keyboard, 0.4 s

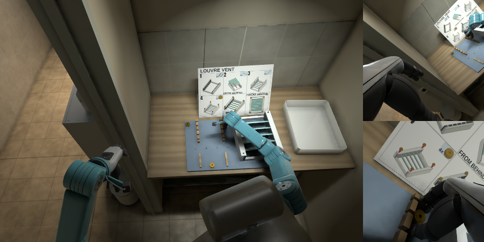R 206 1186 801, 0 100 0, 11 0 99, 34, tips 15 22 124, 21 71 125, 4 71 125. L -218 707 312, 0 100 0, -3 0 -100, 96, tips 15 12 123, 21 -106 124, 4 -106 125. Base. Camera 1216, -3 82 57, 100 4 0

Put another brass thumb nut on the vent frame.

R> f1 x7 thumb 0 4 0 index -1 -5 0 middle 0 -4 0
